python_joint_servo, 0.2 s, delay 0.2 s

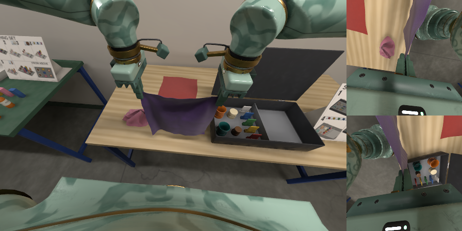R joints 120 35 -102 118 -102 100 -39, 380 -118 334, 0 0 -100, 100 -3 0, 2. L joints 134 34 -118 118 -88 86 -46, 386 137 337, 0 0 -100, -100 4 0, 2. Torso joints 380. Base. Head 5 55. Camera 123 6 606, 57 5 -82, 9 -100 0
right.servo_j([2.087, 0.608, -1.778, 2.063, -1.780, 1.741, -0.681])
right.gripper.move(0.002)
left.servo_j([2.332, 0.592, -2.067, 2.058, -1.541, 1.498, -0.796])
left.gripper.move(0.002)
torso.move(0.380)
base.move(0.000, 0.000, 0.000)
head.move(0.086, 0.961)

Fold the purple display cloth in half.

right.servo_j([2.091, 0.603, -1.778, 2.060, -1.781, 1.746, -0.676])
right.gripper.move(0.000)
left.servo_j([2.331, 0.594, -2.070, 2.060, -1.544, 1.497, -0.782])
left.gripper.move(0.000)
head.move(0.085, 0.960)
